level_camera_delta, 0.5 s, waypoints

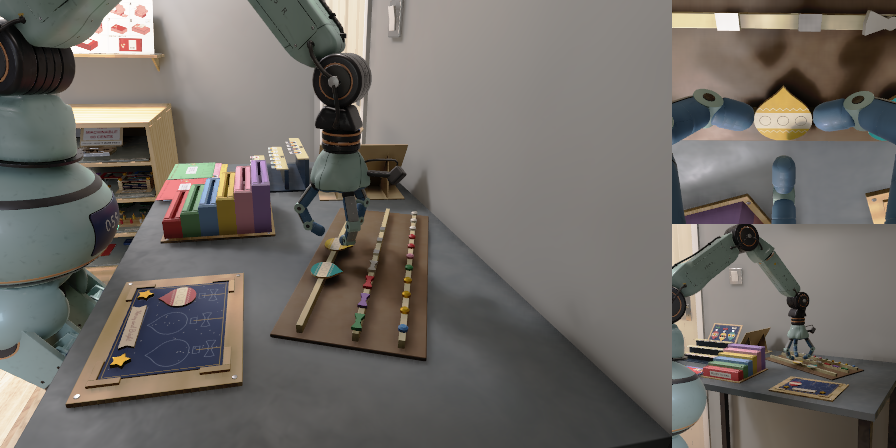R 10 301 635, -1 100 0, -66 -1 -75, 45, tips 0 -31 132, 26 15 132, -27 15 133. Base. Camera 336, 1 40 92, 100 -2 0

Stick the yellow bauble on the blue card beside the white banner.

R500518501500500500500t500500500i500500500m500500500 B500500500
